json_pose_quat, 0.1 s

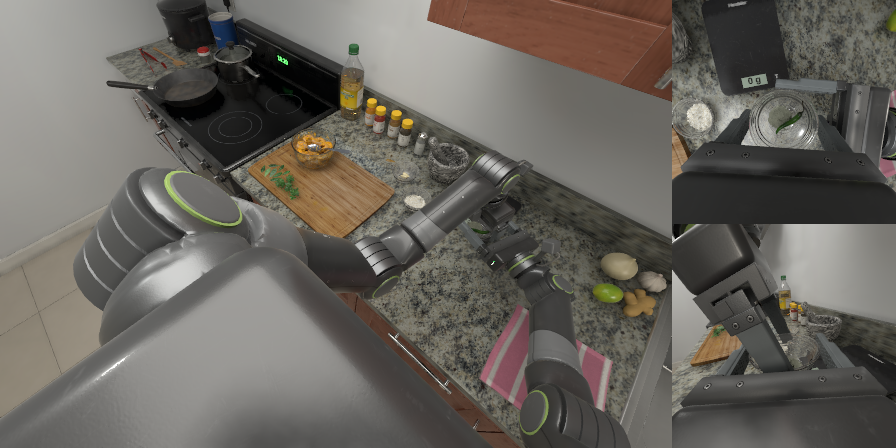R 655 100 1067, 35 94 0, 94 -35 0, 90. L 656 96 1062, 32 -12 -94, -34 -94 0, 90. Camera 109 52 1631, 41 42 -81, 71 -70 0
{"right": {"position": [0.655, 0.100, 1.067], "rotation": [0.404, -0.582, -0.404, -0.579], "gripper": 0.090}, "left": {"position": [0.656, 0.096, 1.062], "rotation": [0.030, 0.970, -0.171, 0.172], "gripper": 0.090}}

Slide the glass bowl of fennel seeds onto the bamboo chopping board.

{"right": {"position": [0.655, 0.100, 1.068], "rotation": [0.405, -0.581, -0.405, -0.578], "gripper": 0.080}, "left": {"position": [0.655, 0.096, 1.062], "gripper": 0.083}}
